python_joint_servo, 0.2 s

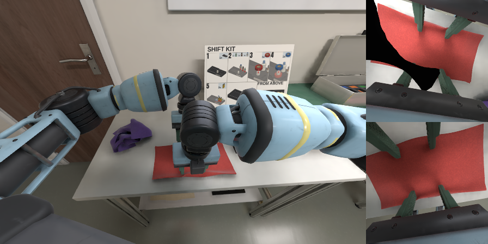R joints 128 10 -92 109 90 -87 81, 408 34 19, 7 2 -100, 32 -95 1, 56. L joints 119 22 -82 85 105 -98 -96, 500 68 23, -32 -11 -94, -33 95 1, 56. Torso joints 301. Base. Head 14 43. Camera 227 20 387, 71 18 -68, 24 -97 0
right.servo_j([2.236, 0.167, -1.608, 1.902, 1.564, -1.518, 1.409])
right.gripper.move(0.056)
left.servo_j([2.075, 0.381, -1.437, 1.485, 1.828, -1.713, -1.672])
left.gripper.move(0.056)
torso.move(0.301)
base.move(0.000, 0.000, 0.000)
head.move(0.244, 0.751)

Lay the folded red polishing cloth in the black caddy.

right.servo_j([2.224, 0.167, -1.621, 1.904, 1.542, -1.507, 1.408])
left.servo_j([2.061, 0.382, -1.442, 1.483, 1.816, -1.704, -1.679])
